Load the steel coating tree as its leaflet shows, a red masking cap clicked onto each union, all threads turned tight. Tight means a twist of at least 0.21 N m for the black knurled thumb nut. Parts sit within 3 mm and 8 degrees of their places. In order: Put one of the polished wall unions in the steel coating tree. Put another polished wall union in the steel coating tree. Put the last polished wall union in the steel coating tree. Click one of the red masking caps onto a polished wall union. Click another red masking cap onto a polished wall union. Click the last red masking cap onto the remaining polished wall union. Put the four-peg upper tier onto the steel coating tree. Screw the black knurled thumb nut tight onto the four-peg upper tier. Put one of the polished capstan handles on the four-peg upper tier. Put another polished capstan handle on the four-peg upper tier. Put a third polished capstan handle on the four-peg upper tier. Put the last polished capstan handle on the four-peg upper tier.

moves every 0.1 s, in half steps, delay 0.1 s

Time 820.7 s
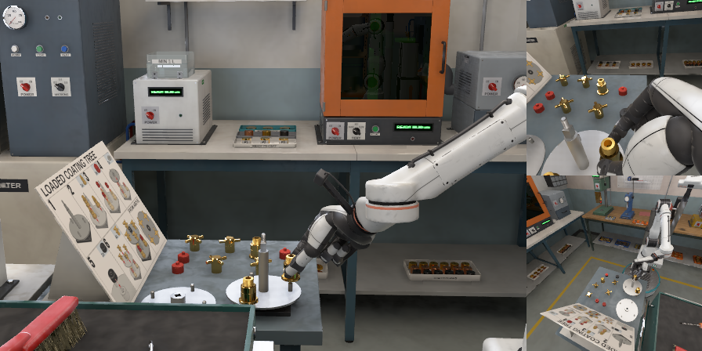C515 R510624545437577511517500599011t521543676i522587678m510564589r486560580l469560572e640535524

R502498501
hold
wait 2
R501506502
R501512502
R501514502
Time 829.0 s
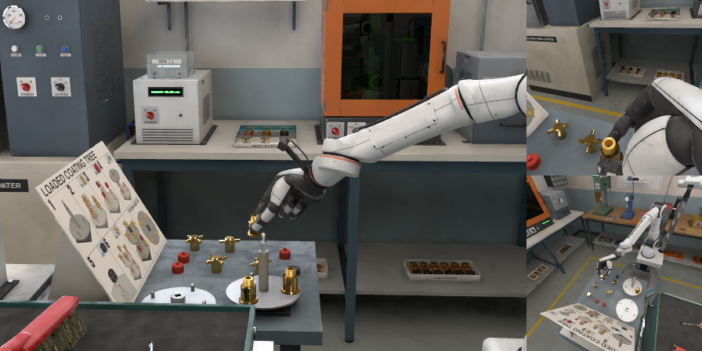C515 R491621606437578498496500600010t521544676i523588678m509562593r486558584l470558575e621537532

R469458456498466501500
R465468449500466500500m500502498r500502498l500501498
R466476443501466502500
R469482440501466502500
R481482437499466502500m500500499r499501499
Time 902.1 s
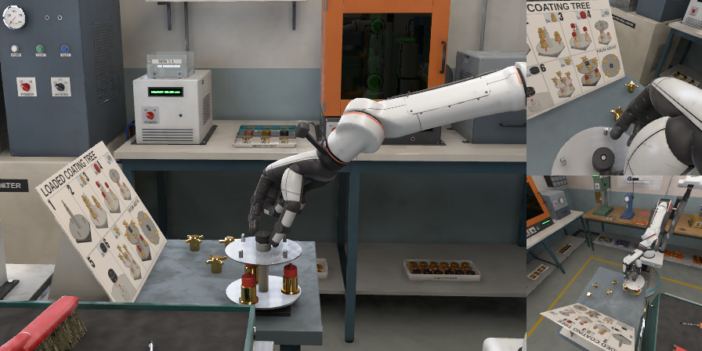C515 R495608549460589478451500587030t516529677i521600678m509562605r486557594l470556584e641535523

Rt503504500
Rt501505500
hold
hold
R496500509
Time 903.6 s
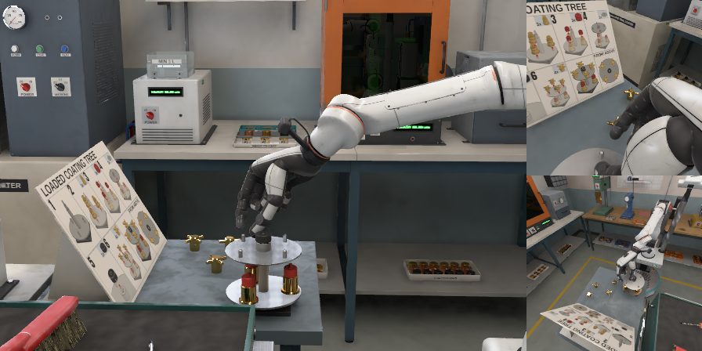C515 R490608560461589477451501587021t522539675i521600678m509562605r486557594l470556584e634535525

R527498462t500495501
R504500455t502494501
R485498454t505491502
R466500466t508489503
R452502482t512495502
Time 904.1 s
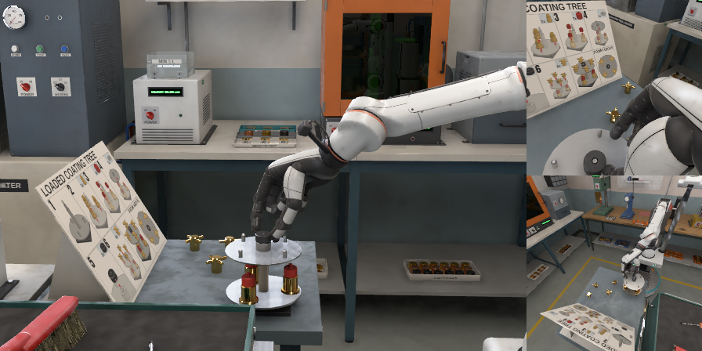C515 R496607552460589478451500587025t513534675i521600678m509562605r486557594l470556584e642535523

R451500511t510503500
R461500533t506506499
R488498547t502507499
R514498552t498507499
R541498537t494506500
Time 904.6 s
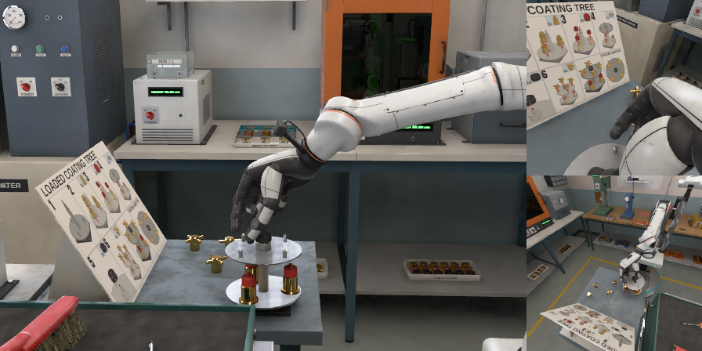C515 R486607555461589477451500587031t531529677i522600678m509562605r486557594l470556584e632535525

R556502516t492503500
R550502484t490498500
R531502461t490493501
R507504450t491488502
R485500452t497486502
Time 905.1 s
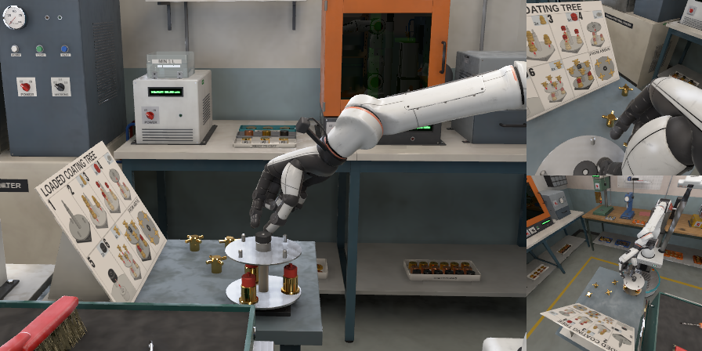C515 R496607556460589478451500587016t520544674i522600678m509562605r486557594l470556584e642535523

R466502466t503487502
R452502484t508493502
R453500511t509500501
R461500533t508506500
R486500549t505509499
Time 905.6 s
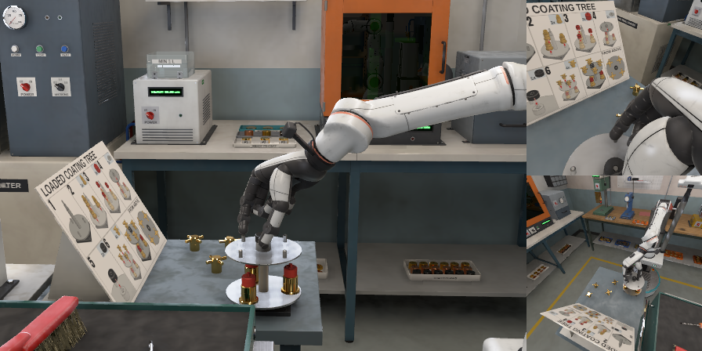C515 R488607550461589478451500587037t519522678i522598678m509562605r486557594l470556584e635535524

R515498554t501513499
R540498541t494515498
R557500518t491509499
R550500486t489501500
R531500461t492496501
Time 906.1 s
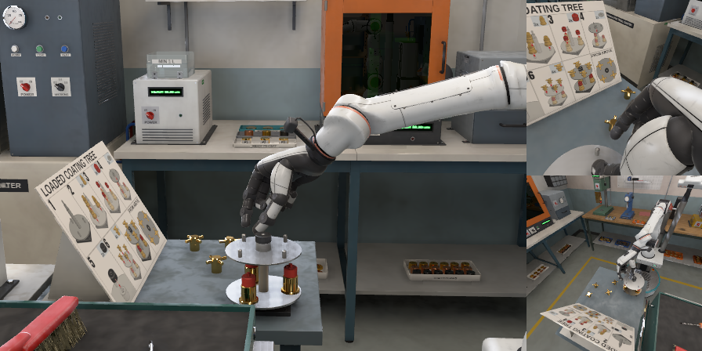C515 R492607560460589477451500587019t526540675i522600678m509562605r486557594l470556584e637535524

R505500451t495494501
R487500454t500491502
R487502460t505490502
R495504466t510489502
R501502479t511495501
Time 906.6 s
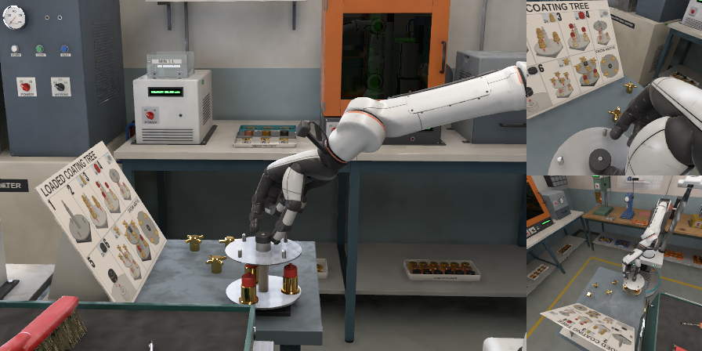C515 R495607550460589478451500587026t512534676i522600678m509562605r486557594l470556584e642535523

R505502488t505500500
Rt502502500
R504500499t500503500
Rt499502500
hold
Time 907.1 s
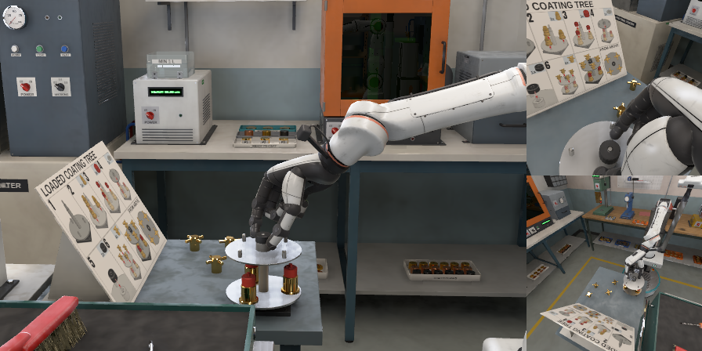C515 R496608547460589478451500587027t522532677i522600678m509562605r486557594l470556584e642535523

Rt500502500i500499500
R500498500t500505500i500495500
Rt500505500
R500498500t500505500i500495500
R500498500t500505500i500495500
Rt500504500i500495500
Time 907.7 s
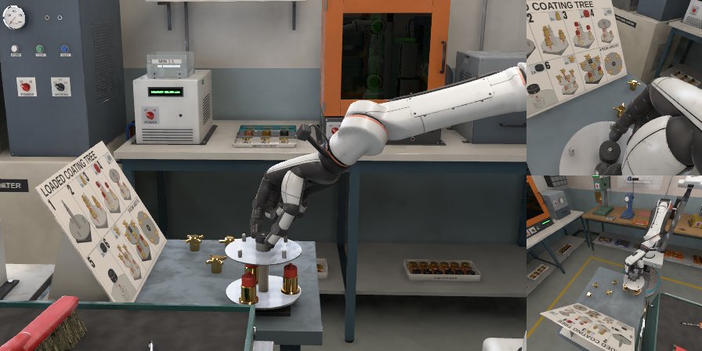C515 R496608546460589478451500587018t522539677i522595678m509562605r486557594l470556584e642535523

Rt500505500i500495500
Rt499500500i500495500
Rt500504499i500496499
Rt501515496i502486496m500500497r500500497l500500498
Rt502526492i504476491m500499495r500500496l501500496
R502500499500512500500t502530490i504472490r500500496l501501496
R503500497500526500500t502530490i504471490m500500495r500500496l501501496
